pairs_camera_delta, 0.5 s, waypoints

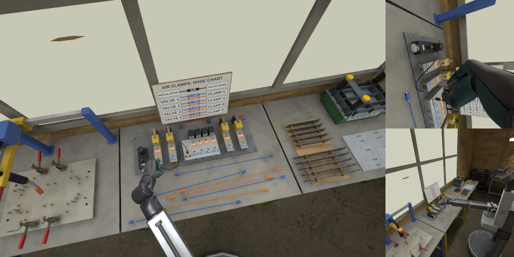R -169 206 983, 52 8 85, -56 -72 41, 6, tips 15 30 122, 15 65 123, 6 36 87, -9 32 78, -19 32 70. Base. Camera 1165, -2 -47 -88

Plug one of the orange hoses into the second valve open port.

position x=+202 y=+5 z=-1 rotation rx=+1.8 ry=+6.7 rz=+5.5 grip=-1 thumb thumb_x=+0 thumb_y=+0 thumb_z=+0 index index_x=+0 index_y=+0 index_z=+0 middle middle_x=+0 middle_y=+0 middle_z=+0 ring ring_x=+0 ring_y=+0 ring_z=-1 little little_x=+0 little_y=+0 little_z=+1 | base forward=+0 left=+0 turn_left=+0.0
